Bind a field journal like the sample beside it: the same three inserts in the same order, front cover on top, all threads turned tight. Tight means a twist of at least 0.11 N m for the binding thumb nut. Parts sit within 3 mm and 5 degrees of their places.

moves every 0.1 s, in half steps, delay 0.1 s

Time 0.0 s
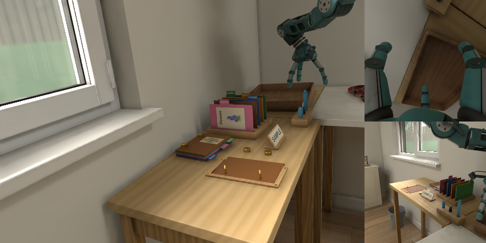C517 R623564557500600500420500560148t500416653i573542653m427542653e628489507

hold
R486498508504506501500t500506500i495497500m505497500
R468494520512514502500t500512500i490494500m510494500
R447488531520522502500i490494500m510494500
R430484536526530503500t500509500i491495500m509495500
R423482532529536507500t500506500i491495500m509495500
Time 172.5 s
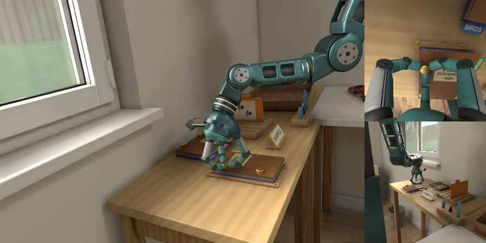C517 R514589423500600500587500549019t500482636i516509635m485509635e594523436

R500502502500400500500
R498500500500390500500t500499500i501500500
R498500500500386500500
R498498500500386500500t500502502i500500502m500500502
R500498500500386500500t500503501i498499502m502499502
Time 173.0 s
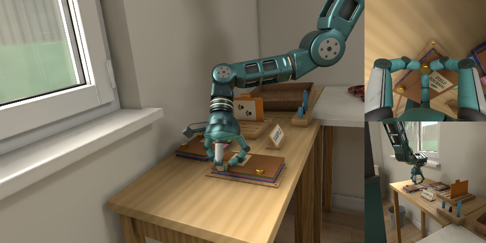C517 R514589423500600500523500597023t500480635i517510635m483510634e583518439

R500498500500398500500t500503501
R500500500498472500500t500502499i498499499m502499499
R500500500498556500500t500504497i494497495m505497496
R502500500500602500500t500505497i494496495m506496495
R502498500500614500500t500505497
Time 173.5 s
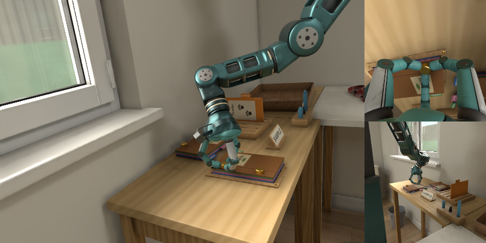C517 R513589423500600500481500598019t500482636i515509636m484509635e574512439

R500498500500616500500
R500498498500614500500t500503498i495497497m504498498
R500498498500608502500t500501499i498499499m502499499
R500498498500602502500t500499500i501500500m499500500
R498498498500550502500t500499500m499501500
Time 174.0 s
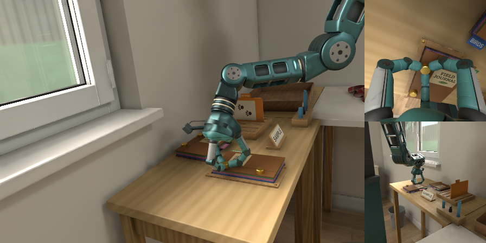C517 R514589423501600500574499568017t500483635i515509635m485509635e592522437

R498498500502472502500t500498500i502501500m498501500
R500500502502416502500t500498500m498501500
R498500502500394500500
R498500500500388500500
R498498500500386502500t500499500i501501500
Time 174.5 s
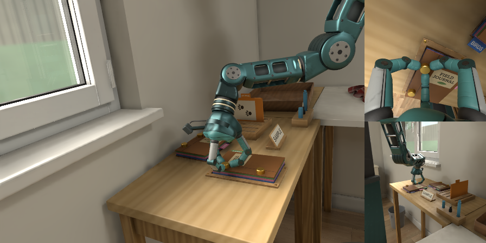C517 R514589423500600500554500584023t500480636i517510635m483510635e588521438

R498500500500386500500t500503501i498499501m503498501
R498498500500386500500t500503499i498499499m502499499
R500498500498404500500t500501501i500500501m500500501
R500498500498448500500t500501500i499500500m501499500
Rt500504498i495497497m506497497
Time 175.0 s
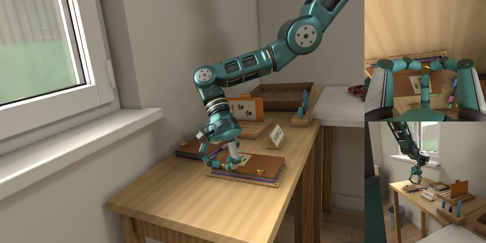C517 R514589423499600500458500591020t500482636i516509636m484509636e569508438

Rt500506496i492495495m508495495
Rt500504498i495497497m506497497
Rt500504498i495497497m506497497
Ri496498498m505497497
R498498500t500503499m504498498
R496498499t500502499i497498499
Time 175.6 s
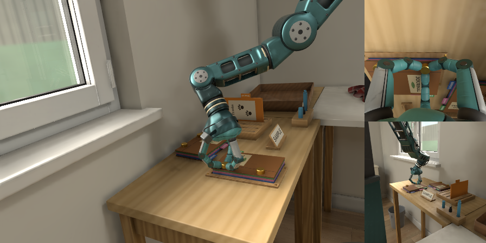C517 R514589423500600499452501588017t500483636i514508635m485509636e567507438

R496498501500498500500i498499499m503498498
Rm503498498
Rt500501499i499499499m502499499
R500500500500504500500
R500500500502538500500
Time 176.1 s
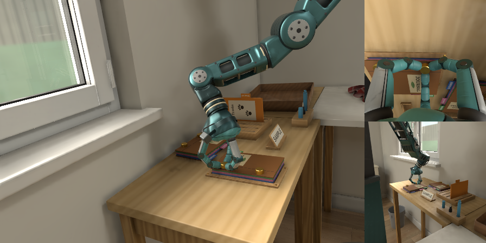C517 R513589423500600499452501588018t500483636i515509636m485509636e566506438

R500500500502582500500
R500500500500606500500t500502499
R500500500498614500500i498499499m503498498
R500500498498614500500t500503498m504497497
R500500498500612500500m503498498
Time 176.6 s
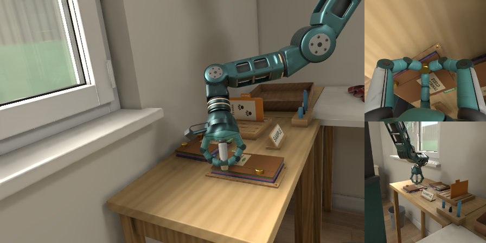C517 R513589423500600500520500598018t500483636i515508636m485509636e581517439

R500500500500608500500t500501499i499499499m501499499
R500500498500602502500t500499500i501500500m499500500
R500498498500556502500t500498500m499501500
R500500498500478500500t500497500i502501500m498501500
R502502500500420498500t500497500i502501500m498501500
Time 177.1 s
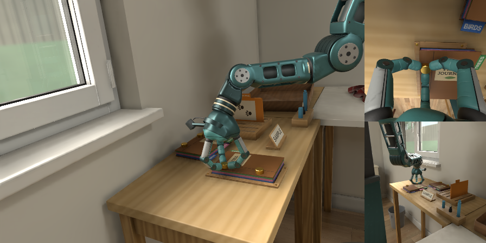C517 R513588423500600500587501549020t500482636i516509636m484509636e594523436

R500502500500396500500t500497500m498501500
R498500500500390502500
R498498500500386500500
R498498500500386500500t500505500i497498500m503498500
R498500500498386500500t500503499i497499499m503498499
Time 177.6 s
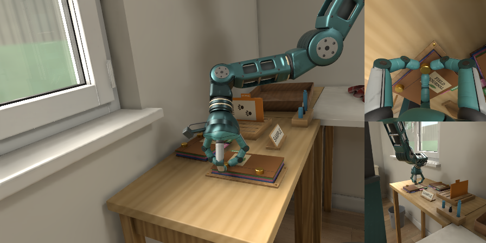C517 R513589423500600501517499598025t500478636i518510636m482511636e581517439

R500500500498414500500t500501500i500500501m501500500
R500498500500498500500t500499500i499500500m501500500
R500498500500574498500t500503498i495497497m505497497
R502500500500608498500t500507496i491495494m510494494
R502498500500614500500t500509495i489493492m512493491
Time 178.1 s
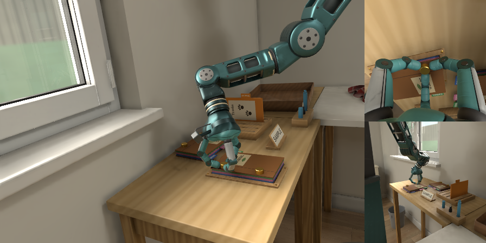C517 R513589423500600500486500599020t500481636i515509636m484509636e574513439

R500500498500614502500t500507496i491495494m510494493
R500500498500614502500t500504498i494497496m506496496
R500498498500608502500t500501499i499499499m501499499
R498498498500592502500t500499500i501500500m499500500
R498500498500526502500t500498500i501501500m499501500
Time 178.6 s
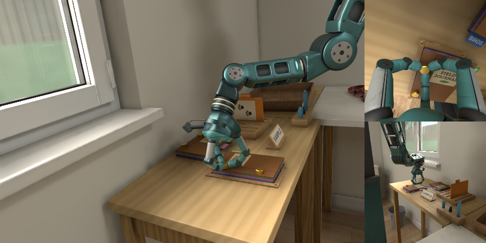C517 R513589423500600500578500563017t500483635i514508635m485509636e592522437

R500500500502452500500t500497500i502501500m498501500
R500500502502406500500
R498500500500392500500t500499500
R498500500500388500500
R498500500500386500500t500500502i501501502m500500501
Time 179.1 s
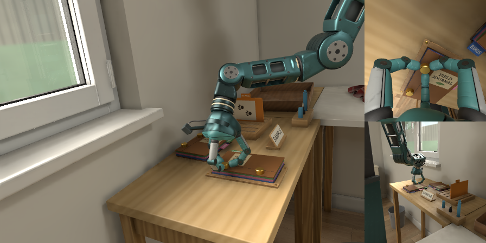C517 R513589423500600500549500587023t500480635i516509635m483510636e587520438

R498500502500386500500t500500501i501500501m501500500
R498498500500386500500t500503499i496498498m505497497
R500498498498444500500t500503500i498499500m502499500
R500498500498534500500t500503499i496498498m504498498
R500500502500594500500t500505497i493496495m509495494
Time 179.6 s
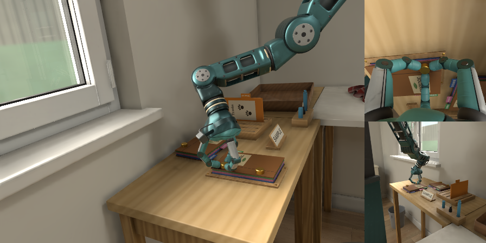C517 R513589423500600500462500593019t500482635i515509635m484509636e569509439

R502500500500612500500t500507495i491495493m511494492
R500500498500616500500t500507495
R500500498500614500500t500507496i492496495m509495494
R500500498500610500500t500503498i496498498m505497497
R498500498500604502500t500499500i500500501m501500500
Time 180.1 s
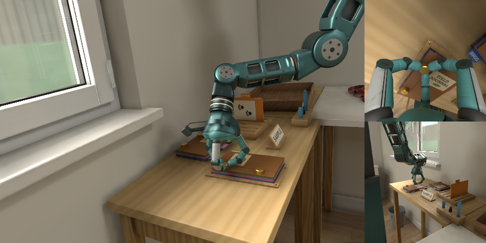C517 R513589423501600500554500584017t500483635i514508634m485509635e588520438

R498498498500570502500i501500500m499500500
R498500498500494502500t500498500i502501500m499501500
R498502500502430500500t500498500m498501500
R498502502502398500500
R498500500500390500500i500500499
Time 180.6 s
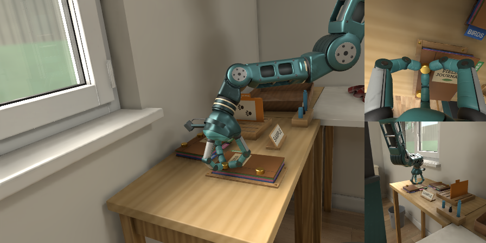C517 R513589423500600500574500568021t500481635i516509635m484509636e592522437

R500500500500386500500
R500498500500386500500t500503501i499500502m502499501
R498498500500386500500t500501500i500500501m501499499
R498498500498402500500t500505498i495497498m507496496
R500500500498478500500t500508495i489494492m512493492
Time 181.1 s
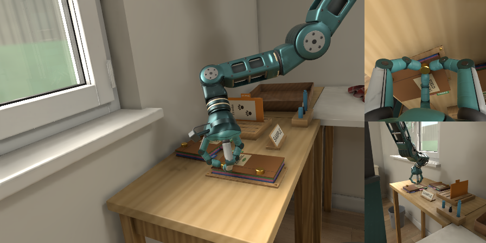C517 R513589423499600500480500598021t500481636i516509636m483510636e573512439

R500500502500562500500
R500500500500606500500t500507497i491495495
R502498500500616500500t500506497i492495495m510494494
R502500498500616500500i492496496m509495495
R500500498500614500500t500504498i494497497m507496496
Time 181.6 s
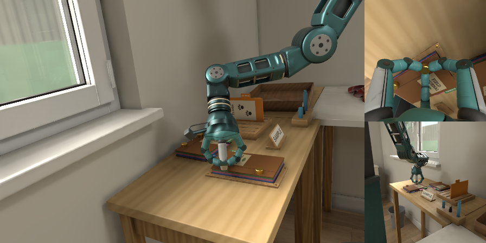C517 R513589423500600500523500597016t500484635i514508635m485509635e582517439

R498500498500610500500t500501500i498499499m502499499
R498500498500602502500t500499500i501500500m499500500
R498500498499570504500t500498500i501501500m499501500
R498500498500532502500t500498499i502501499m499501499
Rt500498499m498501499
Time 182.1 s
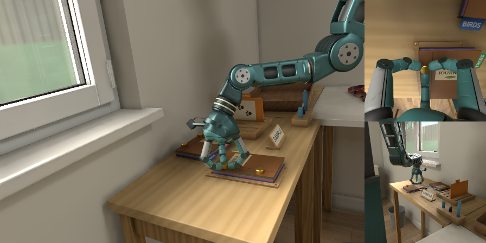C517 R513589423500600499591500542019t500482635i515509635m484509636e594523436

Rt500498500
hold
hold
R502500500
R504500501
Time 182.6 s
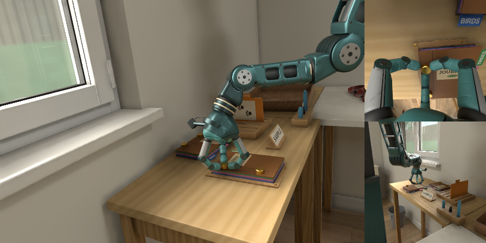C517 R513589423500600500592500539023t500480635i517510634m482511635e595523435

hold
hold
hold
R500502500500460500500
R500502500500420500500
R500500502500398500500
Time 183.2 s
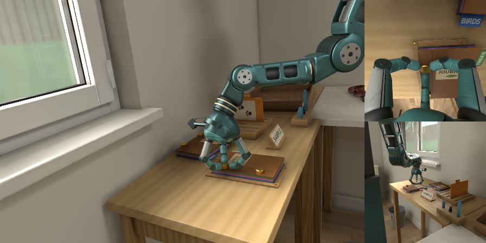C517 R514589423500600500587500549023t500480635i517510634m482511635e594523436

R498498502500392500500
R496500501500388502500
R498500500500386502500t500500501i501501502m500500501
R500500500500386500500t500503501i498499502m503498501
R498498500500388500500t500503501
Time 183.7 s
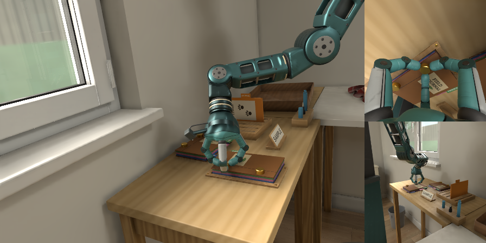C517 R514589423499600500507500600024t500480635i517510634m482511635e579516439

R498498500498452500500t500500501i500500501m500500501
R500498500498542498500t500503498i496498497m503498497
R502500500500598498500t500505496i493496495m507496494
R502500500500612500500t500506496
R502498500500614500500i494496496m507496496
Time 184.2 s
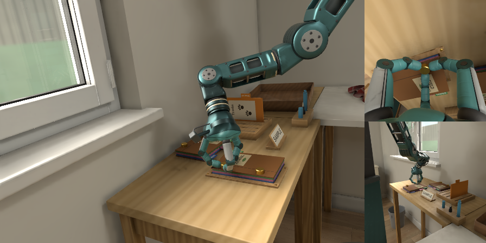C517 R513589423500600500497500600018t500483635i514508635m484509635e576514439

R500498498500614500500m506497497
R500498498500610502500t500502499i497498498m503499499
R500498498502604502500t500499500i501500500m499500500
R500498498500564502500
R500498498500486502500t500498500i502501500m498501500
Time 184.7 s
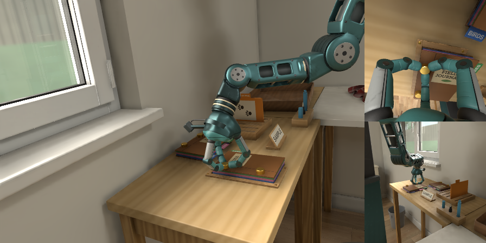C517 R514589423501600500583499556018t500482635i514508635m485509635e593523436

R500500500500424500500
R498502502500396500500
R498502500500390500500t500499499m500500499
R498500500500386500500t500499500i501501500
R500498500500386500500t500503501i499499501m501499501
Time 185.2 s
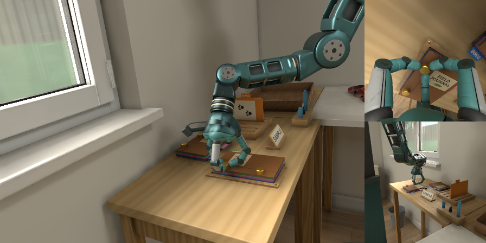C517 R514589423500600500539500592022t500480635i516509635m483510635e585519438

R500498500500388500500t500502501i499499500m500500501
R500498500498408500500t500505498i493496497m506497498
R498498500498488500500t500499500i500500501m500500501
R500500502500570500500t500503498i496498498m504498498
R502500500500608500500t500506497i494496496m507496496
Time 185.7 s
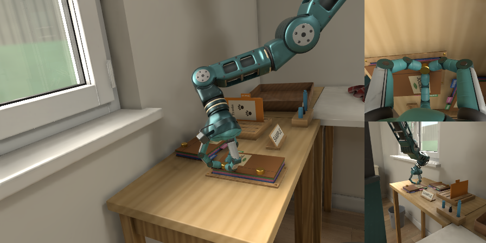C517 R513589423500600500467500594018t500482636i514508635m484509635e570510439

R502500498500614500500t500508496i492495494m509495494
R500500498500614500500t500508496
R500500498500614500500t500505498i494497497m506497497
R500498500500610502500t500501499i498499499m502499499
R500498500499598504500t500499500i501500500m499500500
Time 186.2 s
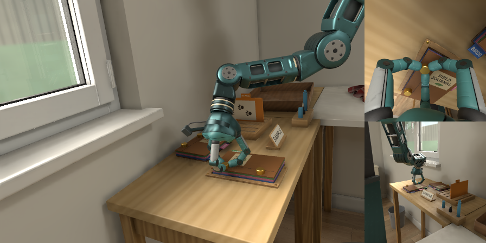C517 R514589423501600500562499578017t500483636i514508635m485509635e589521437

R498498498500534502500t500498500i501501500m499501500
R498500498500458502500t500498500i502501500m498501500
R498500500500410500500t500498500
R498500502500392500500i501501500
R498500502500388502500
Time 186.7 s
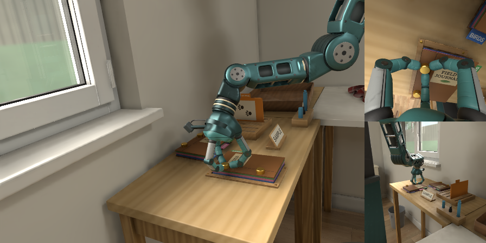C517 R514589423500600500567500574022t500480636i516509636m483510636e591522437

R498500500500386502500i502501500
R500498500500386500500t500501500i500500501m500500501
R498498500500386500500t500504498i496498498m503498498
R498498498498436500500t500502501i499499501m501499501
R500498498500524500500t500502499i498499499m502499499
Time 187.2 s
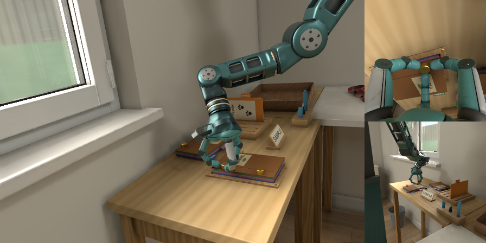C517 R514589423499600500470500595022t500480636i517510636m483510636e571510439

R502500502500590498500t500505497i494497496m507496495
R502500500500612500500t500509494i489494492m512493491
R500500500500614500500t500507495i491495493m510494493
R500498498500614500500t500507497i491495495m509495495
R500498498500610502500t500503499i495497498m505497498
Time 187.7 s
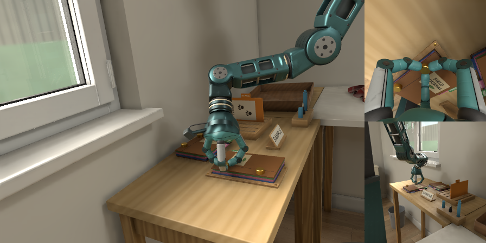C517 R514589423501600500534500594017t500483635i514508634m485508634e584519438

R500498498500604502500t500499500i499500500m500500499
R500498498500576502500i501501500m499500500
R500500498500504502500t500498499i502501499m498501499
R500500500500436500500
R500502502500400500500
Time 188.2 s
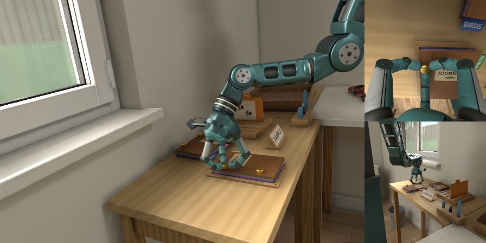C517 R514589423500600500585500553020t500482635i516509636m484509635e594523436

R498500500500388500500t500499500
R498500500500386500500
R498498500500386500500t500501502i500500502m500500502
R500498500500386500500t500501501i500500501m500500501
R500498500500392500500t500506498i493496497m507496497
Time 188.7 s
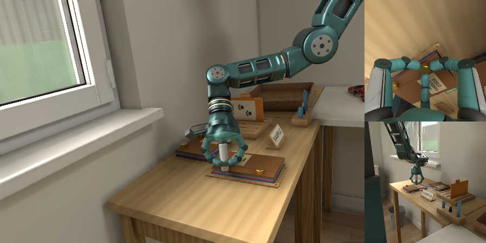C517 R514589423500600500503500600022t500480635i516509635m483510635e578515439

R500498500498428500500t500502500i498499501m502499501
Rt500503498i496498498m504498498
Rt500507496i492495494m508495495
Rt500508494i490494492m510494492
R500500500t500506496i492495494m508495494
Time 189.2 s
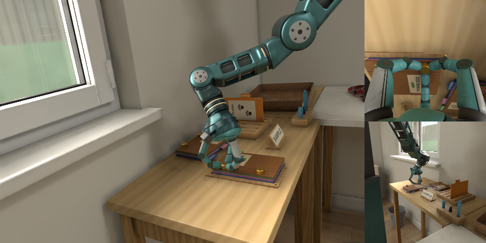C517 R514589423500600499452500588017t500483635i515508635m485509635e567507438

Rt500505497i493496495m507496495
R498500500500520500500t500504498i494497496m506497496
R498500500500564500500m505497497
R500500500500600500500t500503498i495497497
R502500500500612500500m505497497
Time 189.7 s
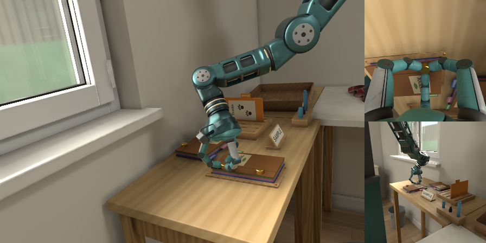C517 R513589423500600500471500596017t500483635i514508635m485509635e571510439

R502500500500612500500i496498497
R502500498500614500500m504498497
R500500498500612500500t500502499i498499499m502499499
R500500498500606502500t500501500i499500500m501500500
R500500498500582502500t500499500i501500500m499500500
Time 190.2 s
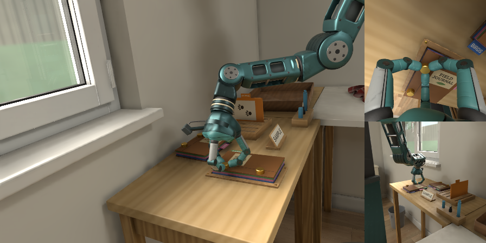C517 R514589423501600500567499574017t500483635i515508635m485509635e590522437

R500500498500510502500t500498500i501501500m499501500
R500502500500440500500t500497500i502501500m498501500
R500502502502402500500
R498500500500390500500
R498498500500386500500t500499500i501501500m499501500
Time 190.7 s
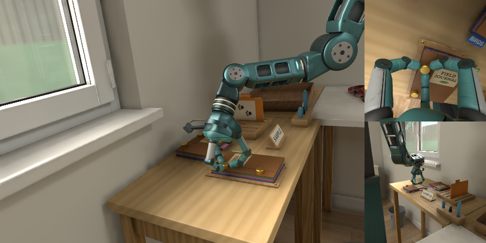C517 R514589423500600500563500578023t500480636i517510636m483510635e590521437

R498498500500386500500t500502501i499500501m500500501
R500500500500386500500t500501500i499500500
R500498500498392500500t500505498i495497497m505497497
R498498500498462500500t500503500i497499500m503498500
R498500500500550500500t500503499i496498498m504498498
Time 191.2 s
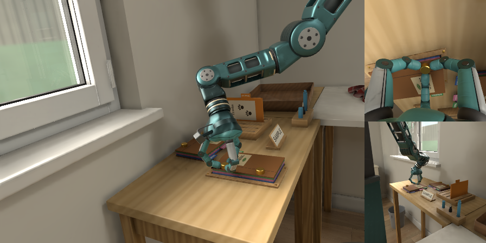C517 R514589423499600500465500594021t500481636i516509635m483510636e570509439

R502500500500600500500t500505497i493496496m508496495
R502498500500614500500t500508494i491495493m511494492
R502500500500616500500t500506496i492496495m508495494
R500500498500614500500t500506497i493496496m507496496
R500498498500610502500t500502499i497498499m503498499
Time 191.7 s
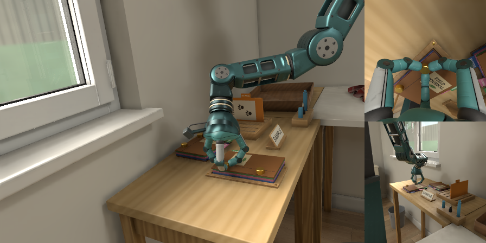C517 R514589423501600500539499592016t500483635i514508635m485508635e585519438

R500498498500604502500t500499500i500500501m499500500
R498498498t500498500i501501500
R498500498500480502500t500498500i502501500m498501500
R500500500500420502500t500498500i502501499
R498500502500396502500m498501500
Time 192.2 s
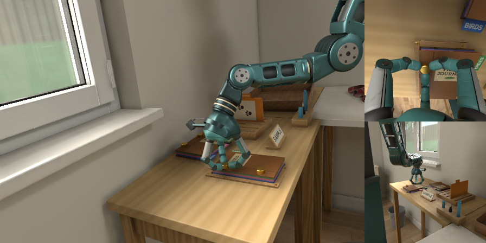C517 R514589423501600500582500557020t500481636i516509636m484509635e593523436

R498500502500388502500
R498500500500386500500t500499500
R498498500500386500500t500503501i498499502m503499501
R498498500500386500500t500502499i499499500m502499499
R500498500500414500500t500500501i501501501m499500501
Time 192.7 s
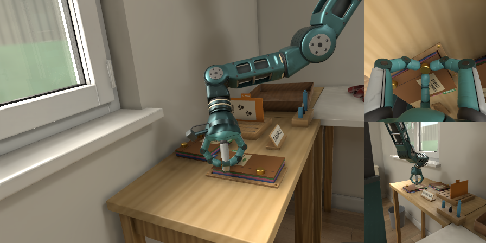C517 R514589423500600500497500600023t500480636i517510635m483510636e577514439

R500498500500498500500t500501500i499500500m501500500
R500500502500574500500t500504498i495497497m505497497
R502500500498610500500t500507496i491495495m509495495
R502498500498614500500t500507496i491495494m510494494
R500500498500614500500
